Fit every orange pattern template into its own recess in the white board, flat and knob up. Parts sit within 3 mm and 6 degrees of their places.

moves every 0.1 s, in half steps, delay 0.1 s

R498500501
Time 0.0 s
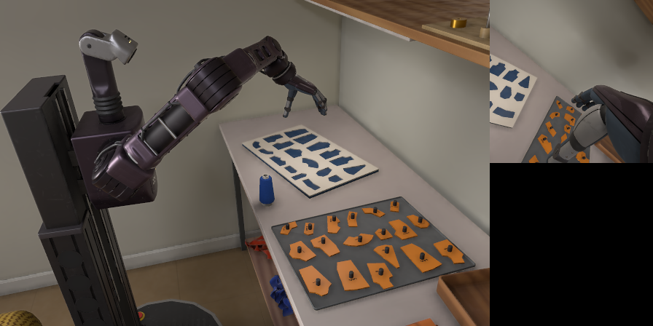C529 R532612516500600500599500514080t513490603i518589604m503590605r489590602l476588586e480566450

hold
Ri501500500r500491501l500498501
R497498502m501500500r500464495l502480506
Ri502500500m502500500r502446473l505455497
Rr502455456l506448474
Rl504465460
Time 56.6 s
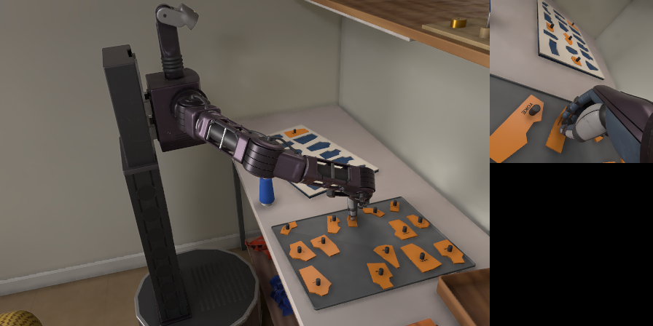C529 R565690501500600500521500598007t513529605i520548606m505549606r492534556l482533550e502621473

Rt500502499i499498499m500498499
Rt500507497i499496498m500498498r500500499
Rt501512495i499495497m500496497r500500497l500500498
R498498501l501500498
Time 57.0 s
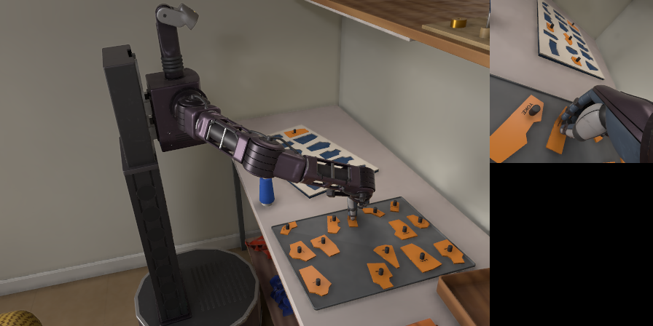C529 R565690501500600500521500598004t513530605i520546606m505548605r492534555l482533550e502621473

R498488501
R498476504t501510497r500500498l501501498
R495460508500498500500r500500498
R492450514500494500500
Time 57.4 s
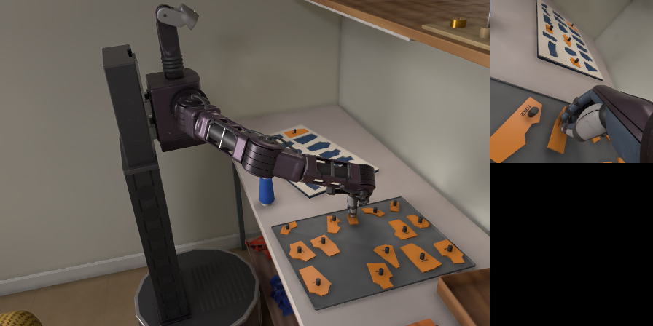C529 R565687501500600500520500598003t513531604i521546605m506548605r492534552l483534547e501620473

R484454531500486500500r500500498l500500498
R475466551500480500500
R465482572500472500500e503488501
R457494583500466500500r500501498l500500498e510490505
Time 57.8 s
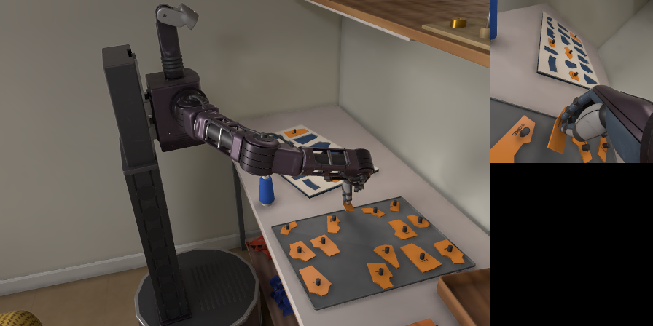C529 R562679508500600500510500599003t513531605i521546605m506548605r492534550l482534545e500618471

R454498592502462499500e516494511
R452500596503460501500e522498517
R452498596501460502500
R450500597501460502500t502510497r499501499l500501499
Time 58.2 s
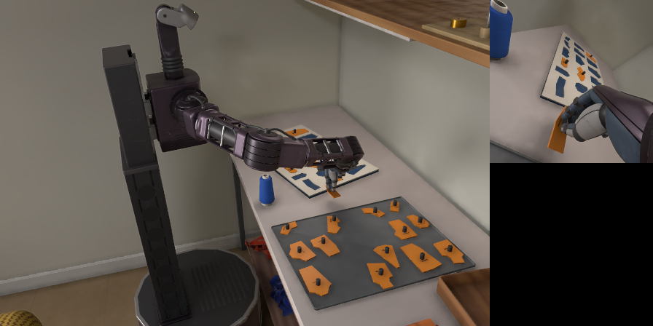C529 R553679525500600500485500599003t513531605i521546605m506548605r492534548l482534544e502617473

R453502591500462500500
R457504583502466499500
R465510569503470501500
R472516553501476502500
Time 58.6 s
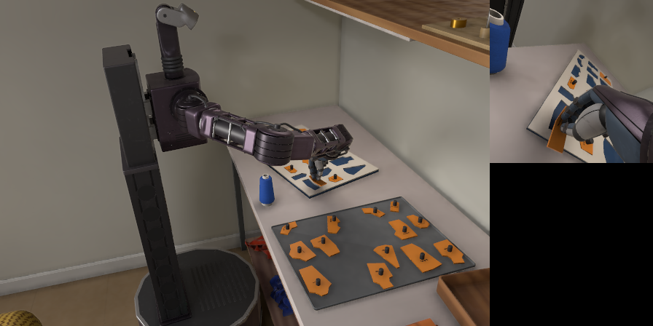C529 R544680543500600501460500592003t513531605i521546605m506548605r491535547l482535543e509617479

R481518538500484500500
R487516525500492500500e515500517
R493510511
hold
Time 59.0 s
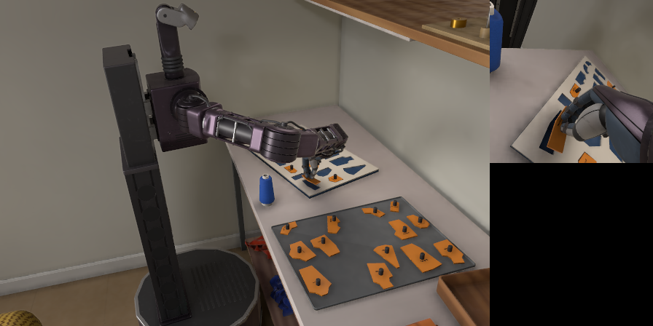C529 R541683549500600501451499587003t513531605i521546605m506548605r491535547l482535543e513618484

hold
hold
R499508498500504500500
R499518498500508500500
R499520498500508500500
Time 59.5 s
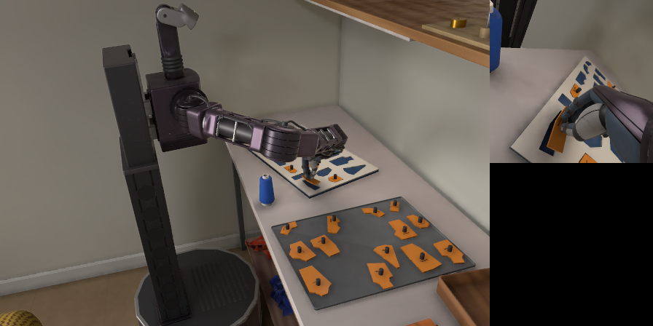C529 R541684549500600501452499588003t513531605i521546605m506548605r491535547l482535543e513618484

R500516500
R498512501
R498510501
R498506501
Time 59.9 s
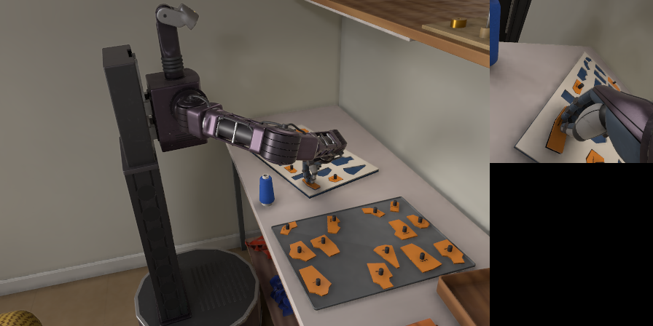C529 R541687549499600501455499589003t513531605i521546605m506548605r491535547l482535543e513619484

Rm499494497r500501499
hold
hold
Rt501507498i499496499m500496498
